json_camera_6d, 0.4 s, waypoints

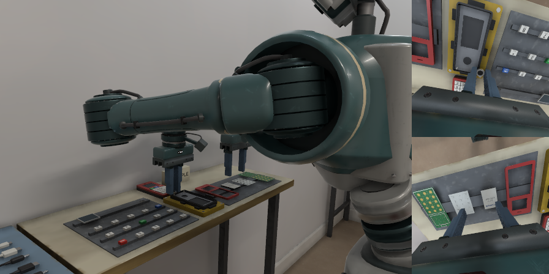R 94 105 1047, -3 98 17, -64 11 -76, 64. L -89 142 898, -3 98 18, -65 12 -75, 17. Base. Camera 341, 2 -98 -17
{"right": {"position": [0.094, 0.105, 1.047], "rotation": [0.764, 0.134, -0.631, -0.644, 0.114, -0.756], "gripper": 0.064}, "left": {"position": [-0.089, 0.142, 0.898], "rotation": [0.762, 0.135, -0.633, -0.646, 0.116, -0.754], "gripper": 0.017}, "base": [0.000, 0.000, 0.000]}

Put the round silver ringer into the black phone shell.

{"right": {"position": [0.094, 0.106, 1.046], "rotation": [0.764, 0.129, -0.633, -0.645, 0.116, -0.755], "gripper": 0.064}, "left": {"position": [-0.058, 0.148, 0.916], "rotation": [0.762, 0.123, -0.635, -0.647, 0.126, -0.752], "gripper": 0.014}, "base": [-0.001, 0.000, 0.000]}
